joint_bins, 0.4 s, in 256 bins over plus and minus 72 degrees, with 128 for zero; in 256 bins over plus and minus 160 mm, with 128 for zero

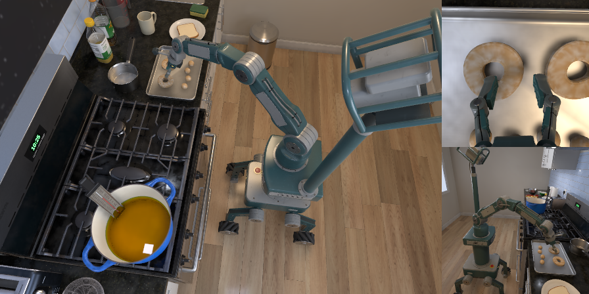R joints 30 47 63 20 49 134, 664 -318 956, 45 4 -89, 8 -100 0, 39. Base. Camera 299 620 2052, 4 -45 -89, -99 -13 2

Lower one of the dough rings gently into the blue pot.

127 133 126 128 125 128 143 128 128 128
